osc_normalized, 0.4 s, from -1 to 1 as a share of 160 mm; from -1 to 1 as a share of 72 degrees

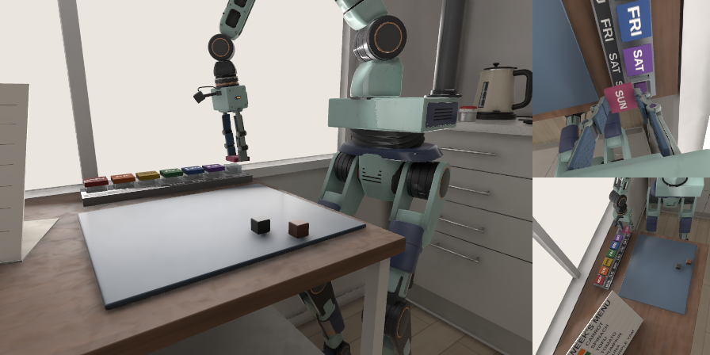R 304 -268 91, -12 2 -99, -12 -99 -1, 50. Base. Camera 868 475 235, -66 -72 -23, -74 68 0

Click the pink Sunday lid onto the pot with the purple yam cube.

[-0.071, -0.248, -0.049, -0.002, -0.001, -0.040, 0.42, 0.000, 0.000, 0.000]
